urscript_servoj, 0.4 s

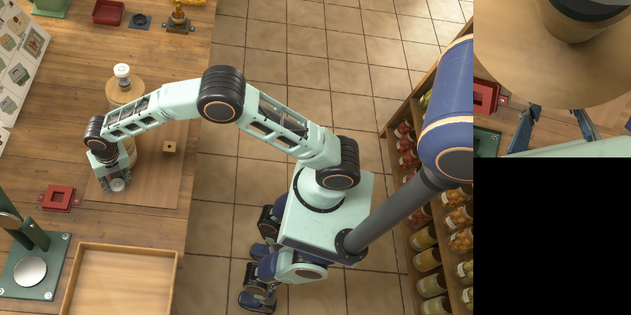R joints -10 52 1 81 -1 47 56, 604 110 31, 0 -1 -100, -70 -71 1, 45. Torso joints 438. Base. Camera 235 551 1147, 4 -51 -86, -95 -28 12
servoj([-0.1817, 0.9158, 0.0141, 1.4056, -0.0214, 0.8240, 0.9841])
rq_move(172)
set_torso([0.438])
set_base([0.000, 0.000, 0.0000])

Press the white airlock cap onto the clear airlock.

servoj([-0.1818, 0.9037, 0.0140, 1.4078, -0.0209, 0.8337, 0.9838])
rq_move(190)
